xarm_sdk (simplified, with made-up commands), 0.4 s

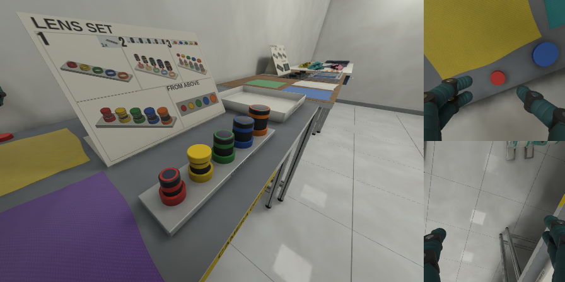R 412 -295 255, 1 0 -100, 0 100 0, 126, tips 0 -75 146, 12 74 147, -12 74 147. L 306 674 108, 0 -1 -100, -68 73 -1, 59, tips 0 39 146, 12 -37 147, -12 -37 147. Base. Head 20 32. Camera 189 31 208, 80 29 -53, 34 -94 0
right.set_servo_cartesian([411.9, -295.2, 255.0, -180.0, 0.4, -179.9])
right.set_gripper_position(850)
right.move_thumb(0.0, -74.9, 145.6)
right.move_index(11.5, 73.6, 146.7)
right.move_middle(-11.5, 73.6, 146.7)
left.set_servo_cartesian([306.4, 673.9, 107.9, -179.6, -0.2, -136.9])
left.set_gripper_position(395)
left.move_thumb(0.0, 38.6, 145.8)
left.move_index(11.5, -37.0, 146.9)
left.move_middle(-11.5, -37.2, 146.8)
base.move(0.0, 0.0, 0.0)
head.move(19.9, 32.0)

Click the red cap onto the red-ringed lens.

right.set_servo_cartesian([411.9, -295.1, 254.9, -180.0, 0.4, -179.9])
left.set_servo_cartesian([310.7, 685.3, 81.4, -179.6, -0.2, -136.2])
left.set_gripper_position(399)
left.move_thumb(0.0, 38.8, 145.8)
left.move_index(11.5, -37.5, 147.3)
left.move_middle(-11.5, -37.8, 146.8)
head.move(19.8, 32.0)
